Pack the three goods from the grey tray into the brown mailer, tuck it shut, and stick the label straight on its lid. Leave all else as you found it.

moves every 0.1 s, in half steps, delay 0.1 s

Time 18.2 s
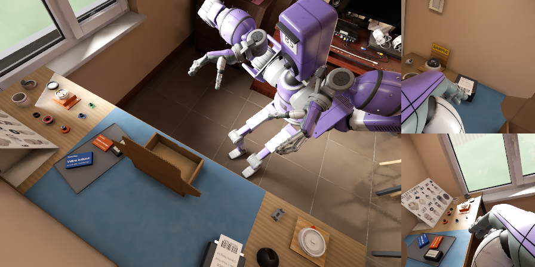C559 R515626382457562434417500555096t515488623i521606624m504606625r487607622e522608463 L569621325423563500495493600096t515512623i521394624m504394625r487393622e673585320

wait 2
L499504506504502499500
L496512512513504498500
L495520521519506497500
L491524530527508497500
L491528540535510495500
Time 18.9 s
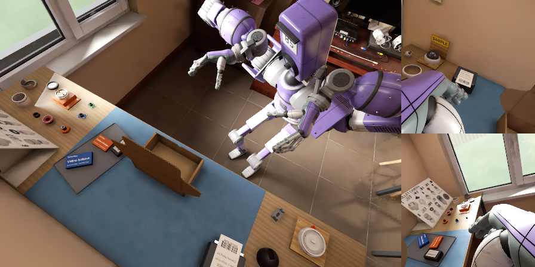C559 R515626382457562434417500555096t515488623i521606624m504606625r487607622e522608463 L569623328424564508497485599096t515512623i521394624m504394625r487393622e672585319

L490530550544512494500
L492528560552514494500
L494522569562514495500
L497510574569512495500
L497496579576512495500
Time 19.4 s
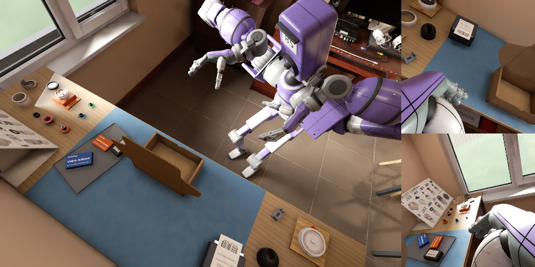C559 R515626382457562434417500555096t515488623i521606624m504606625r487607622e522608463 L566630344429556543506444583096t515512623i521394624m504394625r487393622e668589311

L499480580582510496500
L500460575589508496500
L498440559595504494500
L496422541600500495500
L491406518605494495500
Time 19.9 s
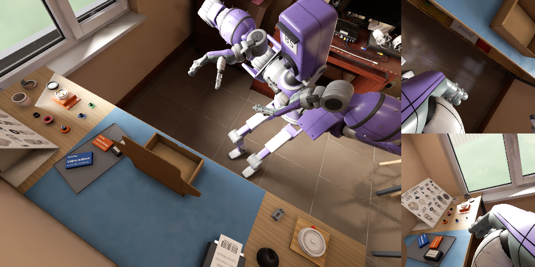C559 R515626382457562434417500555096t515488623i521606624m504606625r487607622e522608463 L566621366434509575506402518096t515512623i521394624m504394625r487393622e664599299

L485398488605490492500
L480396453608484488500
L475402420609480487500
L473418391610476484500
L471442363608472478500
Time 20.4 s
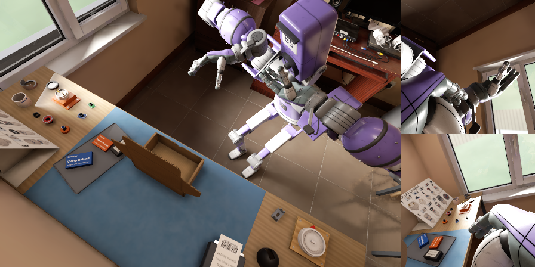C559 R515626382457562434417500555096t515488623i521606624m504606625r487607622e522608463 L561592358424452543503431428096t515512623i521394624m504394625r487393622e664616290

L473468345606470475500
L479498336599470472500
L486528329597470469500
L497554334596472467500
L506576351592474465500
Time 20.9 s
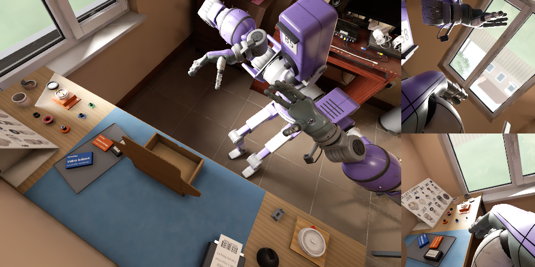C559 R515626382457562434417500555096t515488623i521606624m504606625r487607622e522608464 L554587313410466472523517404096t515512623i521394624m504394625r487393622e670634288

L518592365589474464500
Re500500500 L527600390580478465500e541534521
L535602412574484467500e542524523
L543612421576484463500e546518525
L546598447566488470500e538514525
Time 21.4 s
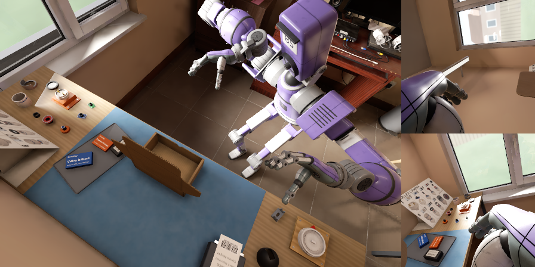C559 R515626382457562434417500555096t515488623i521606624m504606625r487607622e522608464 L560614279418528450554567449096t515512623i521394624m504394625r487393622e681645293

L547584469560490474500e536512524
L546576479555492475500e532506522
L542562491546496479500e525500519
L539550498539498483500e524498518
L536542500536498485500e524500518
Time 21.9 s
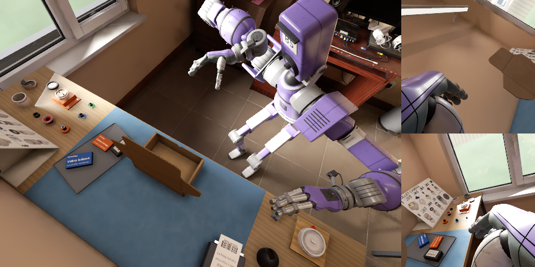C559 R515626382457562434417500555096t515488623i521606624m504606625r487607622e522608464 L573639271433569472573568493096t515512623i521394624m504394625r487393622e690647300

L528532503529498490500e515500512
L522522504523498492500e511498509
L517514503516500494500e507498507
L511508502509500496500e505498504
L504504502e501498502
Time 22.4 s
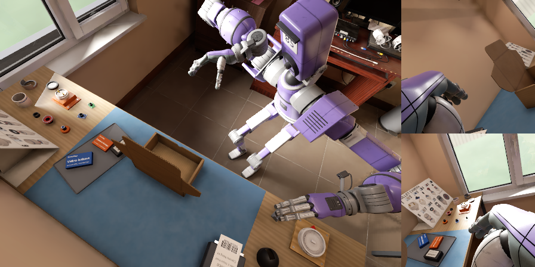C559 R515626382457562434417500555096t515488623i521606624m504606625r487607622e522607464 L581647273440580490579560510096t515512623i521394624m504394625r487393622e694647304

Le499500498
hold
L500500500
hold
R500502500
R503506498499498496500
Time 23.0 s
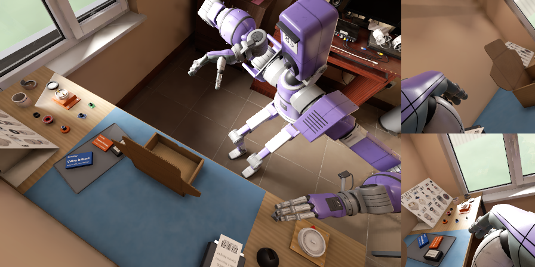C559 R515626382457562434417500555096t515488623i521606624m504606625r487607622e522608464 L581648273441580492580559512096t515512623i521394624m504394625r487393622e694647304

R506514494499496491500
R509522492499494484500
R514530488500492478500
R519538485498490472500e488526496
R527544482497488466500e484534498
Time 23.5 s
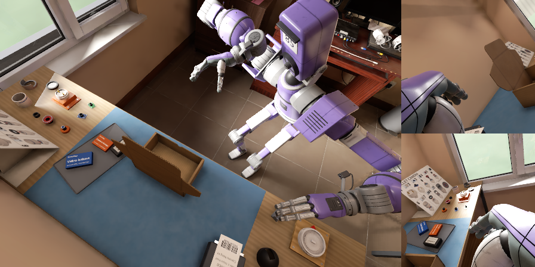C559 R517631380467566432415510551096t515488623i521606624m504606625r487607622e521610464 L581648273441580492580559511096t515512623i521394624m504394625r487393622e694647304

R534548482495486460500e487536502
R543548481493486454500e486536504 Le503494501
R550546481492486448500e486542504
R558544483491486443500e486548507
R565536483488486438500e487554509
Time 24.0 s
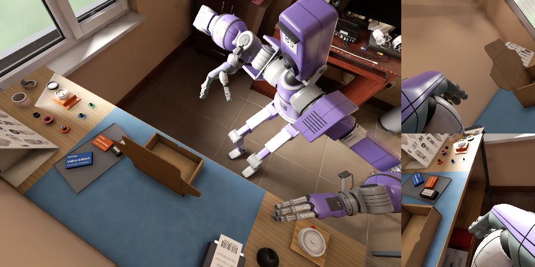C559 R529644375502568427420546540096t515488623i521606624m504606625r487607622e517620464 L581648273441580492580559511096t515512623i521394624m504394625r487393622e694647304

R572526485486488432500e491554511
R576514488484490426500e492558513
R574496489484492422500e495560518
R569476492481494419500e499562517
R563458494480498412500e503564519
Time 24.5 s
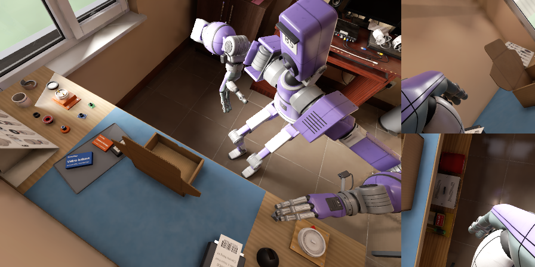C559 R551648371547541422463590525096t515488623i521606624m504606625r487607622e514634466 L581648273441580492580559511096t515512623i521394624m504394625r487393622e694647304

R548440497480502410500e507562522
R532422498479506404500e512560525
R510406501478510399500e516562528
R481396503478512399500e518562524
R450394507479516394500e522564526
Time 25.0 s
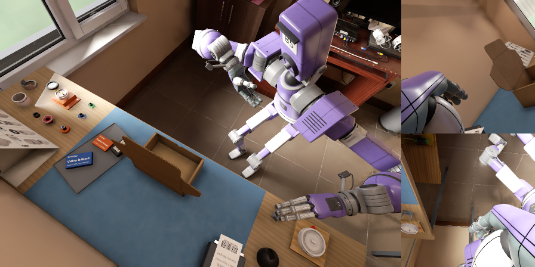C559 R562628370552478417547588506096t515488623i521606624m504606625r487607622e517651472 L581648273441580492580560511096t515512623i521394624m504394625r487393622e694647304

R418402511483518391500
R390418519486522394500
R364438524488524392500
R349468529493524392500e536548532 L500500500
R339498533495526392500e538540532
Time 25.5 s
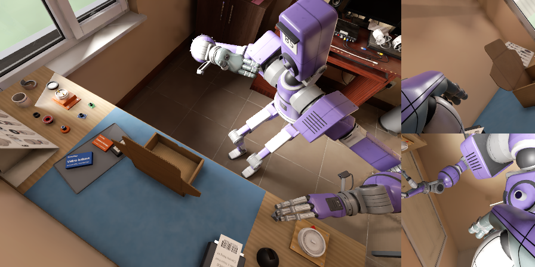C559 R535602374490443418598508483096t515488623i521606624m504606625r487607622e524665480 L581648273441580492580560511096t515512623i521394624m504394625r487393622e694647304

R340528538500526396500e538536532
R343558543503524397500e541532533
R358584547505522400500
R381602549509520405500
R399616554511518406500e540516531
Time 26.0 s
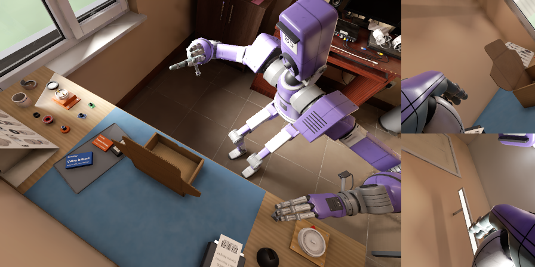C559 R491614385434486427557426463096t515488623i521606624m504606625r487607622e534672489 L581648273441580492580560511096t515512623i521394624m504394625r487393622e694647304

R423624554512514410500e537510530
R450626551515512418500e536506529
R471626551520512426500e534502525
R488624551530510434500e529492526
R505612550536506447500e523486523
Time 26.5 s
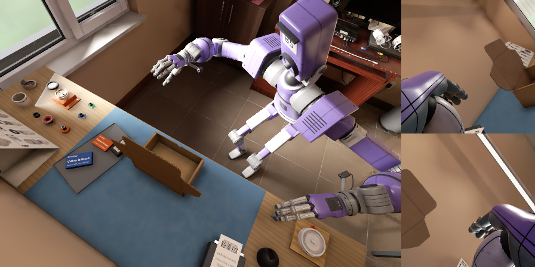C559 R473650399440551438482416448096t515488623i521606624m504606625r487607622e544674498 L581648273441580492580560511096t515512623i521394624m504394625r487393622e694647304

R517594547542502462500e516482520
R526582545547496473500e511480517
R527566544547492483500e507478514
R527552540544490490500e502476511
R523542535542488494500e498476508
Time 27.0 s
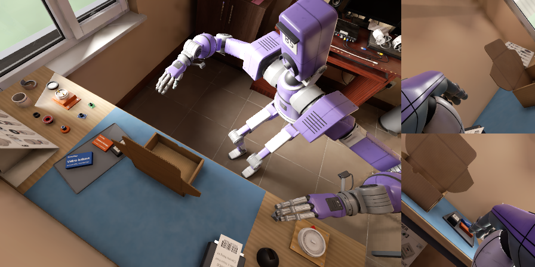C559 R478677413462587467459453422096t515488623i521606624m504606625r487607622e549670503 L581648273441580492580559511096t515512623i521394624m504394625r487393622e694647304

R521532534538488496500e500482507
R518526531531488496500
R517520525524490496500
R513516520519492497500
R509510513516494499500
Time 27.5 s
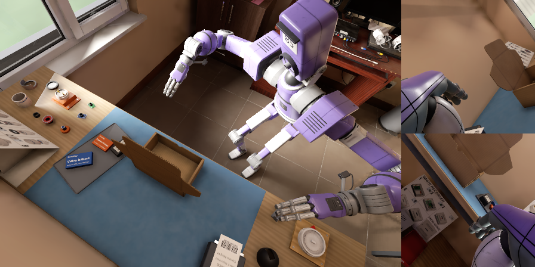C559 R484686423468594492467481407096t515488623i521606624m504606625r487607622e549666505 L581648273441580492580559511096t515512623i521394624m504394625r487393622e694647304

R504504509509496499500
hold
hold
hold
R500498500 L500498500
R500490500e499494498 L500490500e496506498
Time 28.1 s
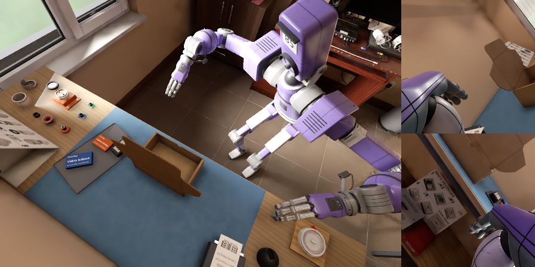C559 R485687426469595498470489405096t515488623i521606624m504606625r487607622e549664505 L581648273441580492580559511096t515512623i521394624m504394625r487393622e694647304

R500478500e499482498 L501478502e494506494
R500468500e500470500 L500466500e494494494
R502458499e500462500 L500458500e491486494
R500448500501500502500e498452501 L500448500e490480492
R500446500e498450501 L502448499498500501500e490474492
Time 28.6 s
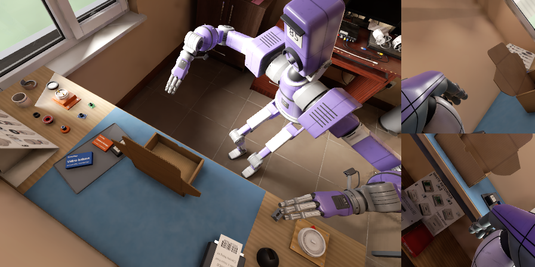C559 R486680426469595498470489405096t515488623i521606624m504606625r487607622e549658505 L581640273441580492579560511096t515512623i521394624m504394625r487393622e693646302

R500450500e498452501 L500450500e494470494
R500458500e501456502 L500458500e495470496
R500458500e501456502 L500458500e495470496
R499456498e501456502 L500456500e495468496
R499456498e501456502 L500456500e495466496
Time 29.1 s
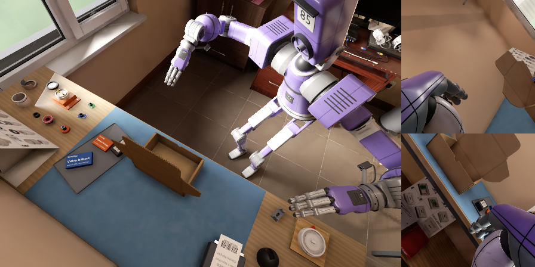C559 R486667426468595499470489405096t515488623i521606624m504606625r487607622e549645505 L582627273441580491579560511096t515512623i521394624m504394625r487393622e691638301

R500456500e501454502 L500456500e495464496
R500456500498500501500e502454503 L500456500e496464498
R500456500e501456502 L500456500e495466496
R500462500e500458500 L500460500e495470496
R500464500e500458500 L500464500e496470498
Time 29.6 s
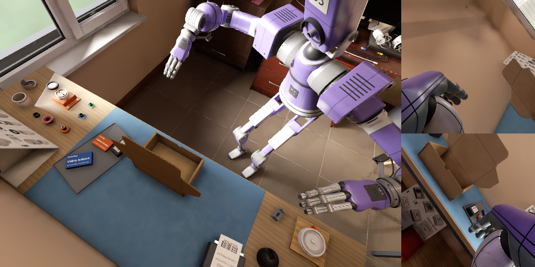C559 R485654425468595498470488405096t515488623i521606624m504606625r487607622e549633506 L582615273441580491579560511096t515512623i521394624m504394625r487393622e689628300

R500464500e500460500 L500464500e497470499
R500464500e500460500 L500466500e494472499
R500468500e500458500 L500468500e494474499
R500478500502500499500e503464501 L499478498e496478501
Re502476499 L499490498502500499500e494490502
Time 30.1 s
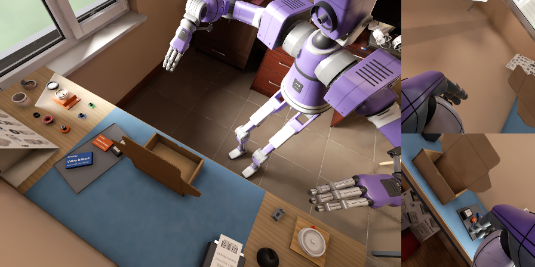C559 R485644425468595498470488405096t515488623i521606624m504606625r487607622e549621506 L582605273441580491579560511096t515512623i521394624m504394625r487393622e688621299

Le493500500
R500502500499500498500 L500502500
hold
R500496500500500500500
hold
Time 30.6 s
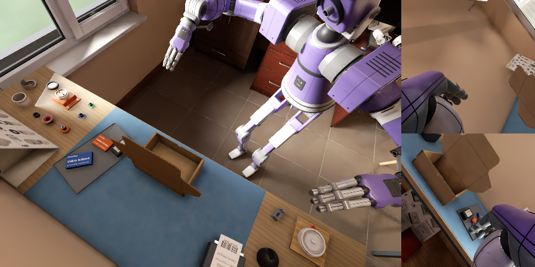C559 R485644426469595498470489405096t515488623i521606624m504606625r487607622e549618506 L581604273441580492580560512096t515512623i521394624m504394625r487393622e687620300

B501499501
B502497503
B504493506
B506489509
L497498502499500498500 B509485512
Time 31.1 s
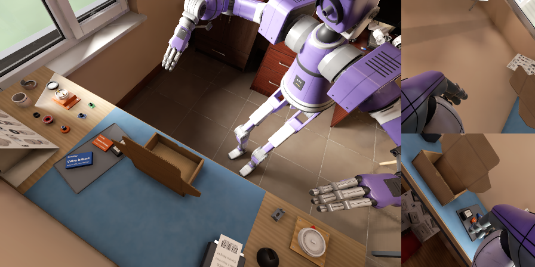C559 R484643425469595499471489405096t515488623i521606624m504606625r487607622e547618506 L581604273441580491579560512096t515512623i521394624m504394625r487393622e687620301

B511482515
R498502501 B513479518
B515476521
B516473523
B518470525
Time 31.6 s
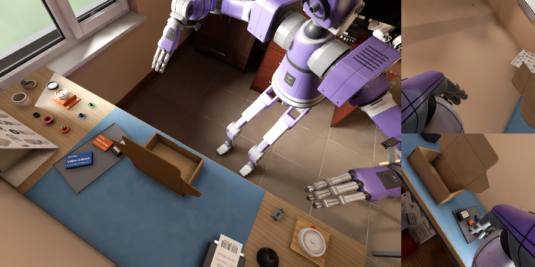C559 R472643421469595497477489403096t515488623i521606624m504606625r487607622e530618506 L579604276442581487579559517096t515512623i521394624m504394625r487393622e683619310

B519469527
B521467529
B522465530
B523463531
B522463531
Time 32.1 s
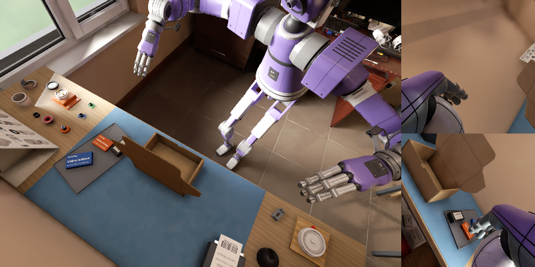C559 R454643412470595493487489401096t515488623i521606624m504606625r487607622e502618503 L575604279444580481576559525096t515512623i521394624m504394625r487393622e674620324

B523463533
B523464532
B524463532
B522464531
B521465530
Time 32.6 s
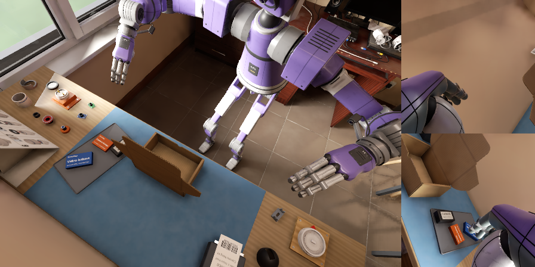C559 R433643400471595490500489401096t515488623i521606624m504606625r487607622e470618496 L570604283446581474573559534096t515512623i521394624m504394625r487393622e663620340

B521465529
B520468527
B519470526
B517472524
B515475522
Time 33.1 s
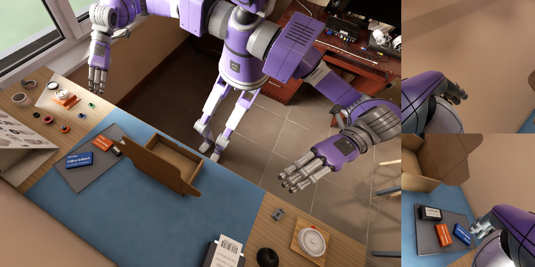C559 R416644388472595487510489401096t515488623i521606624m504606625r487607622e442618487 L564604286450581469569559542096t515512623i521394624m504394625r487393622e651620352

B513478519
B512481516
B509485513
B507488510
B505492507
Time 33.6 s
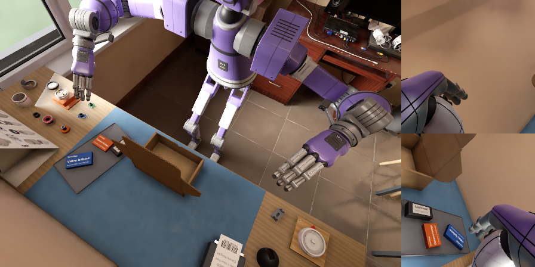C559 R405644379473595485517489402096t515488623i521606624m504606625r487607622e425618479 L561604287452581465566559547096t515512623i521394624m504394625r487393622e643619360

B503495504
hold
hold
hold
hold
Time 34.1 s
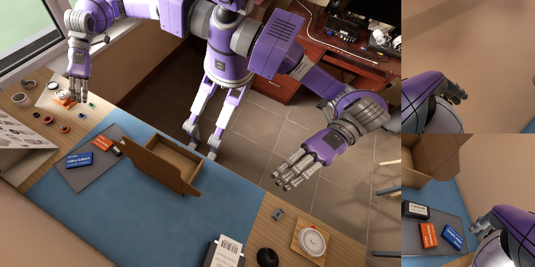C559 R404644377473595484519489402096t515488623i521606624m504606625r487607622e422618478 L560604288452581465565559548096t515512623i521394624m504394625r487393622e641619361

hold
R494518473t500502501i500498501m500498500r500498500e492512474 L480522506t500498501i500502501m500502500r500502500
R490536446503500501500t500505501i500495501m500495500r500495500e487534444 L460546512t500496501i500505501m500505500r500505500
R488544428t500504501m500495500r500495500e489556423 L448558513500502500500t500496501m500505500r500505500
R488550421501498502500t500505501i500495500m500495500r500495500 L442562515t500496501i500504500m500505500r500505500
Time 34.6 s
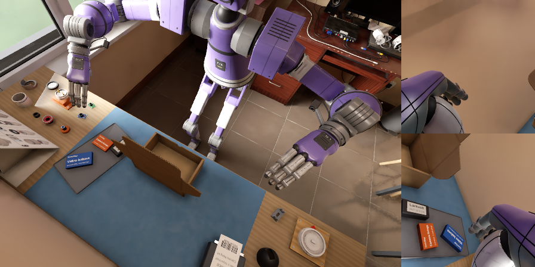C559 R403647371473595485518490402096t515490624i521603625m504604625r488604622e421622472 L556609289453581465565559548096t515510624i521397625m504396625r488396622e641620362

R489552418501496502500i500499500m500499500r500496500 L442566517t500493501i500503501m500501500
R489552418502498503500t500509502i500496501m500498500 L441566520500502500500t500498500i500501500m500502500
R489552418502498503500t500501500i500498500m500499500 L440566518m500501500
R487550420502498503500t500506501i500495501m500497500 L441566516
R488552417t500510501i500493501m500496500 L454552514
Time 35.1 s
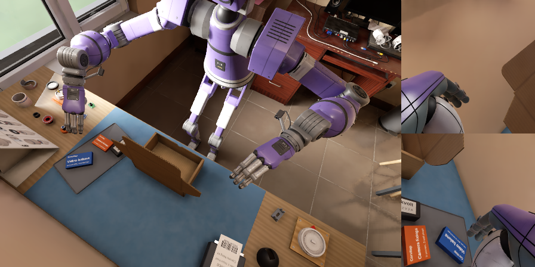C559 R400661350473595487521493402085t515498625i521597626m504600625r488599622e421636448 L540626293452581466566559547089t515505625i521401626m504400625r488400622e641617360

R487552420501500502500t500499500i500501500m500499500 L480522506
R489550426501498502500t500495499i500504499 L497504502
R490544435501498502500
R491534451t500496499
R494522466499500503500
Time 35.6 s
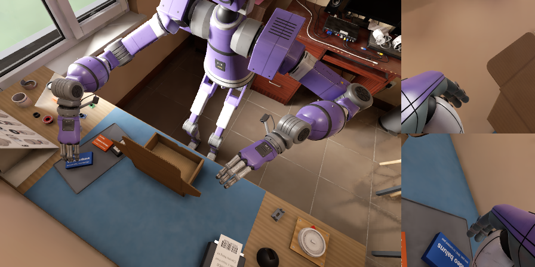C559 R397675329472595489522495403086t515497625i521597626m504598625r488598622e427640425 L534633295452581466566559547090t515506624i521401625m504401625r488400622e640615357

R497514481
R499506491
R499502498
hold
hold
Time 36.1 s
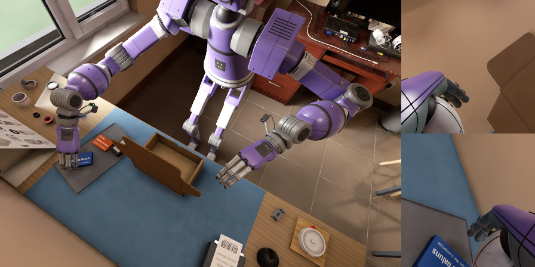C559 R396678324471595489522495403088t515496625i521598625m504598625r488598622e429640420 L534633295452581466566559547090t515506624i521401625m504401625r488400622e640615357

R500524500t500505500i500494500m500494500r500494500
R500546500t500510500i500489500m500489500r500489500
R500550500t500511500i500488500m500488500r500488500
R500540500500498500500t500510500i500488500m500488500r500488500
R500524500t500510500i500488500m500488500r500488500
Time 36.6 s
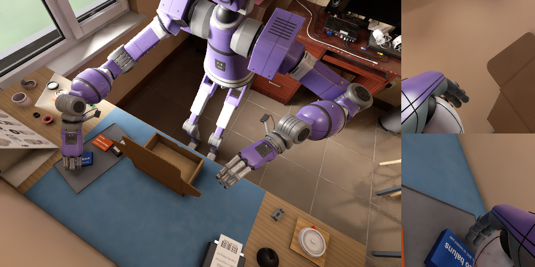C559 R396687324471595489523496403066t515506625i521586625m504587625r488587622e430643420 L534633295452581466566559547090t515506624i521401625m504401625r488400622e640615357

Rt500510500i500495500m500495500r500495500
Rt500509500i500495500m500495500r500495500
Rt501500500i500498500m500499500r500495500
Rt501503499i500495499m500497499
Rt501508499i500493499m500496499
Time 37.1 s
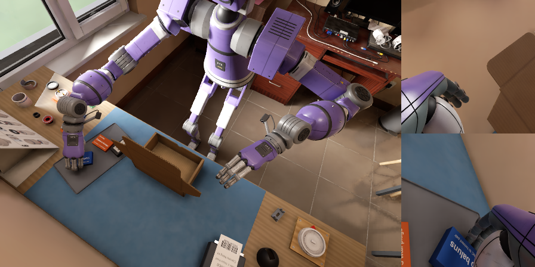C559 R396688324471595489523496403053t515511625i521579626m504579626r488576622e431643419 L534633295452581466566559547090t515506624i521401625m504401625r488400622e640615357

Ri500494499m500497499
Rt501512499i500493500m500495500r500497500
Rt501512499
Ri500492499r500497500
R500494500t501512499
R501468502
R504438507
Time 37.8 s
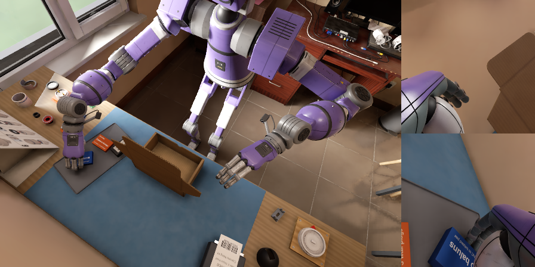C559 R396688324471595489523496403051t515511624i521576625m504577626r488572622e431643419 L534633295452581466566559547090t515506624i521401625m504401625r488400622e640615357

R524432525500494500500
R547440545500488500500
R565450558500484500500
R575456558500482500500
R583462552502482499500
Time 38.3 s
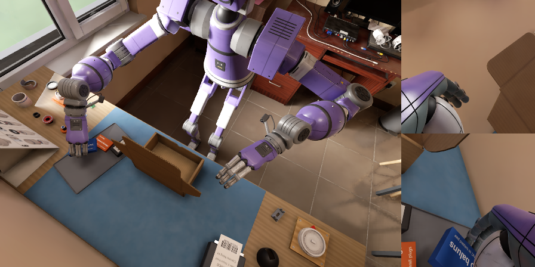C559 R405672332471595486531495405051t515511624i521576625m504577626r488572622e426642431 L534633295452581466566559547090t515506624i521401625m504401625r488400622e640615357

R590468548501480497500
R595470537501478497500t499513499m500496499r500498499
R599472525502478499500
R604474515502476499500
R603476503502474499500
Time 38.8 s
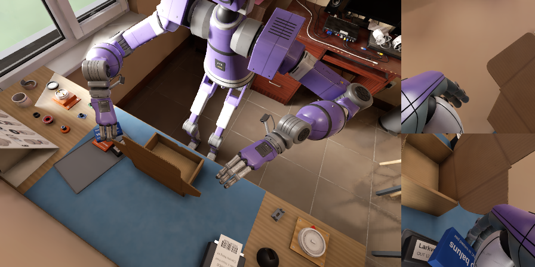C559 R430663344474595481548495412051t515511624i521576625m504577625r488572622e425642442 L534633295452581466566559547090t515506624i521401625m504401625r488400622e640615357

R603478491502474499500
R602482480501474497500
R600484466499472498500
R598490459500472500500
R594498449500474500500
